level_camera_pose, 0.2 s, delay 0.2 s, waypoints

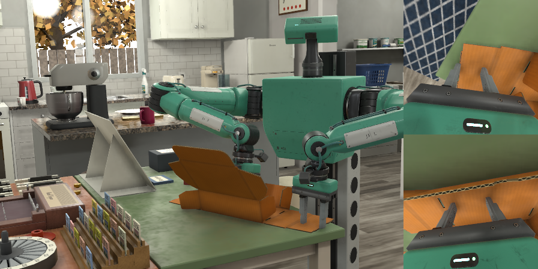R 99 441 1514, -14 98 -16, 77 0 -64, 66. L 285 444 1304, -4 100 4, -76 -5 65, 45. Base. Camera 457, -1 15 99, 100 4 0
R525610629486598484577500436066 L571611576496600504424495565045 B500500500

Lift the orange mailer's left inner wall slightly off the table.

R525615628488598485576500435066 L569607578505600496424507565044
